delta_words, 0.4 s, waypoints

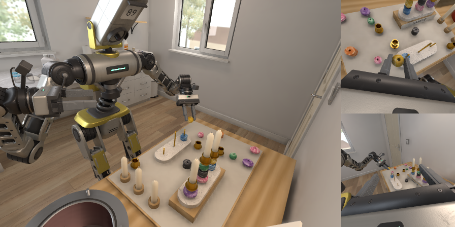R -214 211 457, 90 7 42, 43 -13 -89, 110. L 130 424 757, 18 73 -66, -97 0 -26, 31. Base. Camera 1372, 4 47 88, 100 -7 0

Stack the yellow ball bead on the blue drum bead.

L left 18 down 4 near 30 tipaway 0 close 10 B500500500
